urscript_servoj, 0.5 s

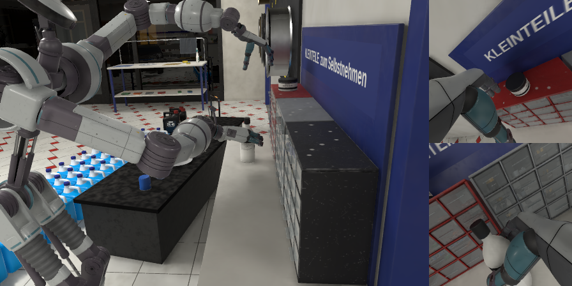R joints 85 -6 -89 78 -4 -66 153, 757 421 937, 44 75 -50, 86 -51 0, 86, tips 22 4 154, 30 111 155, 6 110 154. L joints -8 124 24 85 89 -49 40, 800 610 1258, 5 13 -99, -94 -33 -9, 112, tips 22 9 153, 30 -124 155, 6 -124 155. Torso joints 483. Camera 765 -1116 1422, -11 95 -31, 99 10 -5
servoj([1.4755, -0.0964, -1.5615, 1.3607, -0.0634, -1.1600, 2.6735]) # right
rq_move(71) # right
set_thumb([0.022, 0.004, 0.154]) # right
set_index([0.030, 0.111, 0.155]) # right
set_middle([0.006, 0.110, 0.154]) # right
servoj([-0.1483, 2.1727, 0.4159, 1.4753, 1.5551, -0.8628, 0.6980]) # left
rq_move(15) # left
set_thumb([0.022, 0.009, 0.153]) # left
set_index([0.030, -0.124, 0.155]) # left
set_middle([0.006, -0.124, 0.155]) # left
set_torso([0.483])

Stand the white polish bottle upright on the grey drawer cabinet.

rq_move(95) # right
set_thumb([0.022, 0.006, 0.153]) # right
set_index([0.030, 0.104, 0.155]) # right
set_middle([0.006, 0.100, 0.154]) # right
rq_move(14) # left
set_thumb([0.022, 0.008, 0.154]) # left
set_index([0.029, -0.124, 0.155]) # left
set_middle([0.006, -0.125, 0.155]) # left
